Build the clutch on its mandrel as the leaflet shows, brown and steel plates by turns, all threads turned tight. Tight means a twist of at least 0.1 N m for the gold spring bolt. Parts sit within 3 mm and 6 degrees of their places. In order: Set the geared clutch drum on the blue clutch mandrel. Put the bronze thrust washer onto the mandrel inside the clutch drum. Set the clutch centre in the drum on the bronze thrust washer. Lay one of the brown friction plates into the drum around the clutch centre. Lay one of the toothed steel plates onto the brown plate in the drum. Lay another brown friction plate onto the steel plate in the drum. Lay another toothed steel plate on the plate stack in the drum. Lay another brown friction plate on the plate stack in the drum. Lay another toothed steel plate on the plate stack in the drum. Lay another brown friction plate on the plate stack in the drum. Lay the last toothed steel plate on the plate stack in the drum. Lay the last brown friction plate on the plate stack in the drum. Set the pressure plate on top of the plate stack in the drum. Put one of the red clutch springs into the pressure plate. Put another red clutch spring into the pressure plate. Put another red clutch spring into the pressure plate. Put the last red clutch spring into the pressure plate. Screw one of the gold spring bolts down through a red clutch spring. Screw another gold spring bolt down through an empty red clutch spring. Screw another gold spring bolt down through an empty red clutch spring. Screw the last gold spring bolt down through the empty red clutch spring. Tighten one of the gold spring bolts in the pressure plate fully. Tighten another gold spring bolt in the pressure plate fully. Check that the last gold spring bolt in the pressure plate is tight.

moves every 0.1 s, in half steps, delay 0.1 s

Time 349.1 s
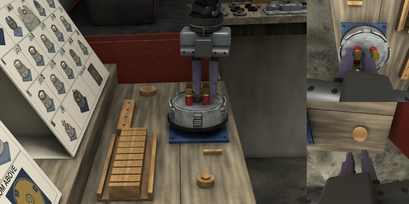C524 R529590527500600500478500598017e613523538 L523593473499600500402500521021e590523430

hold
L498500499500508500500
L498500499500546500500
L498500499500584500500
L498500499500600500500
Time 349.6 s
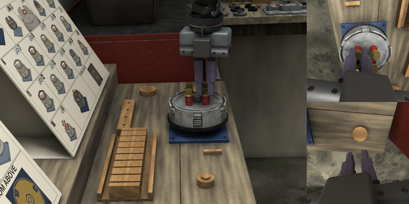C524 R529590527500600500478500598017e613523538 L523593473500600500407500536012e590523428

L498500499500606500500
L498500501500606500500
L498500501499606502500
L498500501499606502500
L498500501500606500500
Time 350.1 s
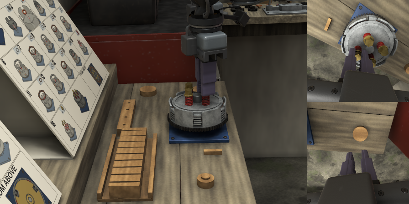C524 R529590527500600500478500598017e613523538 L523593473500600500479500598012e591525419

L498500501500606500500
L498500501499604502500
L498500501501606502500
L498500501502606501500
L498500501500606500500
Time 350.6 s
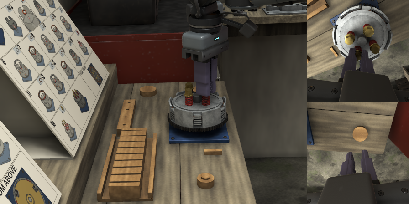C524 R529590527500600500478500598017e613523538 L523593473500600500571500570012e591525414

L498500501499604502500
L498500501499604502500
L498500501500606500500
L498500501502606501500
L499500502502604501500
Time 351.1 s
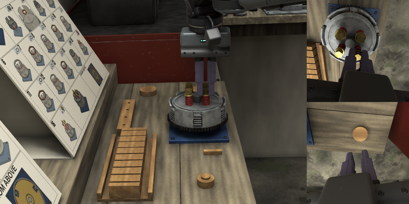C524 R529590527500600500478500598017e613523538 L523593473501600500597499477012e588525413

L499500502500604500500
L498500501500606500500
L498500499502606501500
L498500499502604501500
L498500501500604500500e464494494
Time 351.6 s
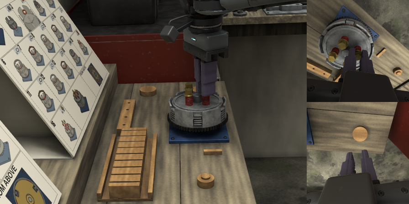C524 R529590527500600500478500598017e613523538 L523593473501600500542499409012e581524413

L498500501499604502500
L499500502501604502500
L498500499500598500500
L498500499500560500500
L498500499500520500500
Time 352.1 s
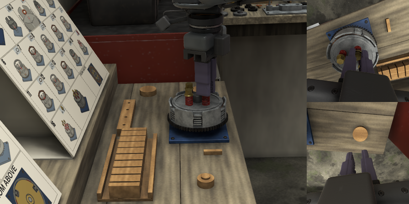C524 R529590527500600500478500598017e613523538 L523593473500600500439500421012e568521410

hold
hold
L500500500500498500510
L500500500500498500509
hold
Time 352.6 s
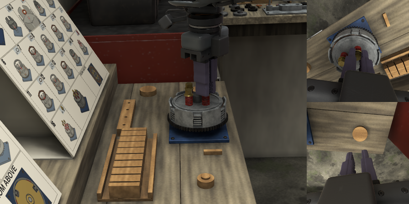C524 R529590527500600500478500598017e613523538 L523593473500600500433500426012e567521410

hold
hold
hold
L500500500500494500500
L499500502500456500500e529510508
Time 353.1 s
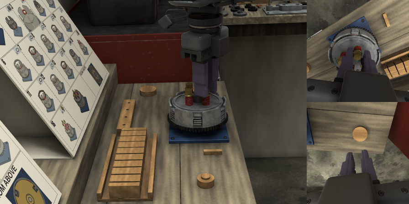C524 R529590527500600500478500598017e613523538 L523593473500600500433500426021e567521410

L499500502500416500500
L502500501500398500500
L501500498499396502500
L500500500499396502500
L500500500500396500500
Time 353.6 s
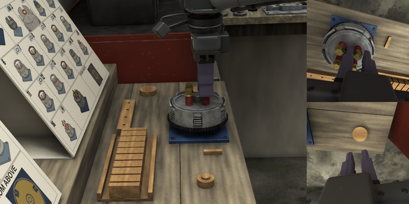C524 R529590527500600500478500598017e613523538 L522593473500600500500500400021e578524412

L500500500500396500500
L500500500500396500500
L500498500499398502500
L500500500499396502500
L500500500500396500500
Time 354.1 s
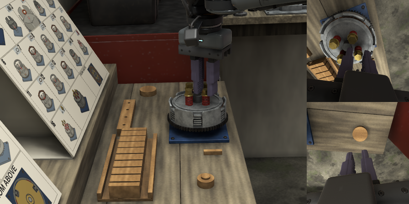C524 R529590527500600500478500598017e613523538 L522593473500600500590500455021e586525413

L500500500500396500500
L500500500500398500500
L500500500500398500500
L500500500500396500500
L499500502500396500500
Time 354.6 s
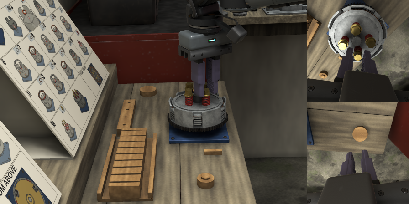C524 R529590527500600500478500598017e613523538 L523593473500600501586499552021e590525414

L499500502500396500500
L500500500498396499500
L500500500498396499500
L498500499499396502500
L500500500499398502500
